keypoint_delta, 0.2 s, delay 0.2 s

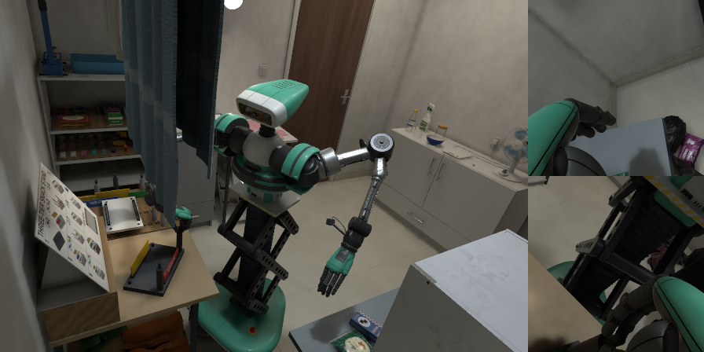R -230 881 1105, 0 100 -1, 77 1 64, 5, tips 15 35 124, 23 55 124, 6 55 124, -10 40 60, -21 39 55. L 349 863 882, 3 100 4, 64 -4 77, 96, tips 15 12 123, 21 -106 124, 4 -106 125, -13 -107 122, -28 -104 102. Base. Camera 1014, 6 47 88, 99 -13 0

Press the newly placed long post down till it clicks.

R498500499502500502495500496t501511496i499495500m499498499r500500498l500501498 L497500498502499500502500500 B500500500
